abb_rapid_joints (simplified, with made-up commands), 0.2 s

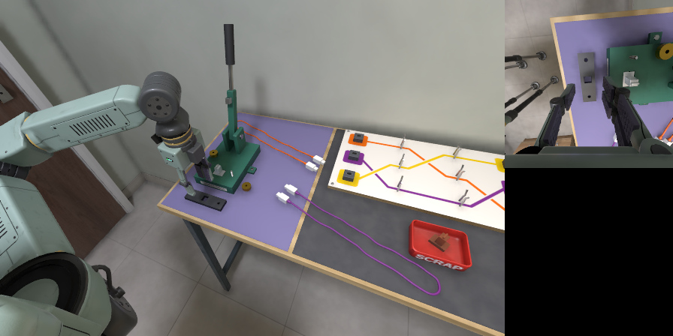R joints -61 107 66 128 64 98 -142, 567 -39 884, 4 2 -100, 94 -34 3, 46. Torso joints 530. Camera 203 -301 1328, 67 21 -71, 18 -98 -11
MoveAbsJ [-61.3,106.9,66.0,127.7,64.4,97.9,-141.9], v10, fine, tool0;
g_MoveTo 46.3;
Set_torso [529.5];

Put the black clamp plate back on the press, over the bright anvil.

MoveAbsJ [-61.5,106.7,67.6,127.2,63.5,97.0,-145.5], v40, fine, tool0;
